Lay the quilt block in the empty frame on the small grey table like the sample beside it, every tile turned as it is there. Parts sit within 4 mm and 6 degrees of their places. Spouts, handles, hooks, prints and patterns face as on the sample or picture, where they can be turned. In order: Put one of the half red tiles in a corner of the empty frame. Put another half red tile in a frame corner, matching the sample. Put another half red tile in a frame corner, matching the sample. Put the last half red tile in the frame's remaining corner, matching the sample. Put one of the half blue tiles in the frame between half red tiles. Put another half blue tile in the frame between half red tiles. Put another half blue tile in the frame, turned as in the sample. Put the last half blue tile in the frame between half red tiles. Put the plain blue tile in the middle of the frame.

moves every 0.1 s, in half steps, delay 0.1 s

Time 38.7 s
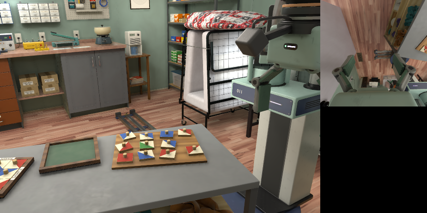C520 R549536336500600500451500587096e558487358

hold
B500496500
B500484500
B500468500
B500454500
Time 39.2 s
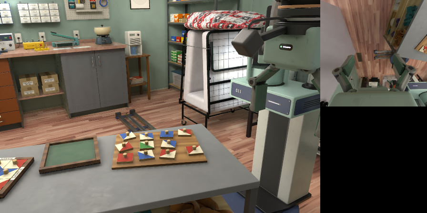C520 R547537341500600500451500587096e555487363

B500445500
B500441500
B500442500
B500449500
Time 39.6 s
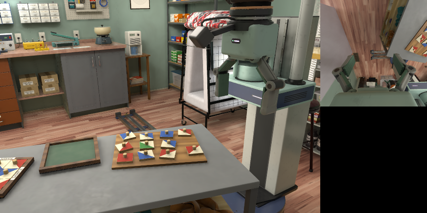C520 R535536362500600500451500587096e543487384

B500460500
B500474500
hold
hold
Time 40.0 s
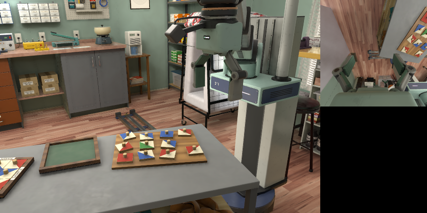C520 R529536373500600500451500587096e537487395

hold
hold
hold
hold
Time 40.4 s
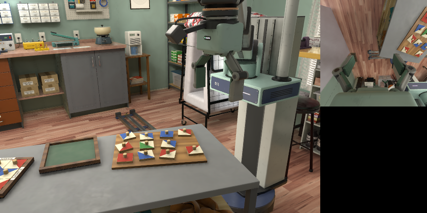C520 R529536372500600500451500587096e538487394

R501508511500502500460
R498518523500504500460
R499536546500506500460
R498552566500508500460
R499570590500512500476
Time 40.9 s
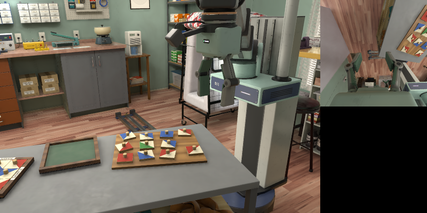C520 R529539375500600500453500588054e537489398

R500582608500514500500
R499592620500516500500
R499596624500516500500
R500598626500518500500
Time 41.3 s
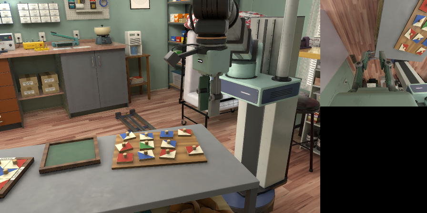C520 R529554394500600500461500592030e538505420

R498598627500518500500
R498598627500518500500
R498598627500516500500
R498598627502516499500
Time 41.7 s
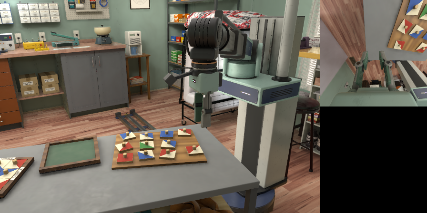C520 R529571416500600499470500595030e539520441

R500598626502518499500
R500594622500518500500
R500588614501516502500
R499576595501512502500
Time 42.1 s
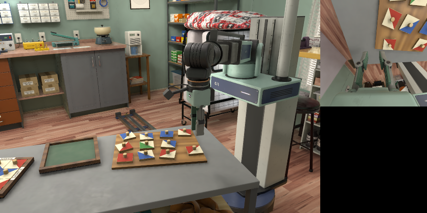C520 R528587437500600500480501598030e540534461

R498562575500510500500
R500546547500506500500
R499532528
R501520511
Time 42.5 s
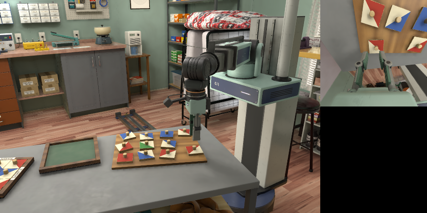C520 R528597448500600499485501599030e541541470

R499512503
hold
hold
hold
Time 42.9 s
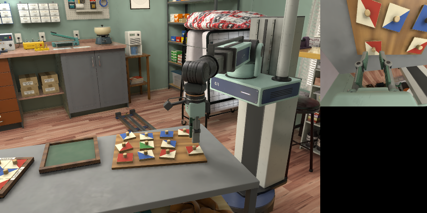C520 R528599450500600500486500599030e541543471

hold
R502510499
R503522501
R503534501
R500538500
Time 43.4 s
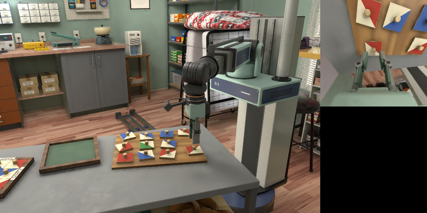C520 R528602450500600500486500599030e541545471

R500534500
R500528500
R500518500
R500510500500500500470
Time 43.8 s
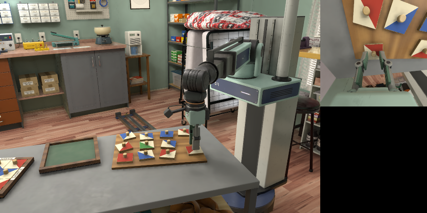C520 R528607450500600500486500599030e541549471

R500504500
R500504500
hold
hold
